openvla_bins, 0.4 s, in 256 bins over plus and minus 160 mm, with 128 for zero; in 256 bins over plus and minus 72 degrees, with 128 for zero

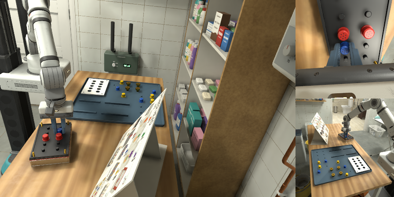R -342 123 838, -10 86 50, -97 4 -26, 19. Base. Camera 614, 10 -86 -50

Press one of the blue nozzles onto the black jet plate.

128 128 128 128 128 128 66 128 128 128
